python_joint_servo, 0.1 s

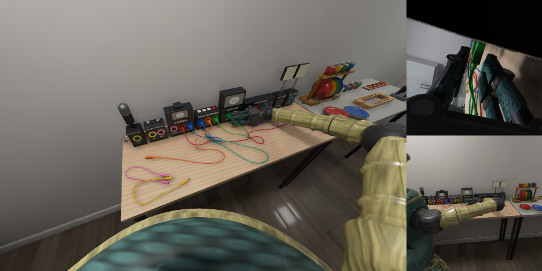R joints 89 44 66 79 11 -74 -25, 791 -127 900, -27 96 -1, 0 -1 -100, 25. Torso joints 565. Base. Head 5 46. Camera 131 6 1415, 70 6 -72, 8 -100 0
arm.servo_j([1.561, 0.772, 1.155, 1.371, 0.199, -1.288, -0.432])
arm.gripper.move(0.025)
torso.move(0.565)
base.move(0.000, 0.000, 0.000)
head.move(0.079, 0.798)

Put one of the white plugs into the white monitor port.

arm.servo_j([1.564, 0.778, 1.153, 1.366, 0.198, -1.298, -0.430])
base.move(0.000, 0.000, 0.001)
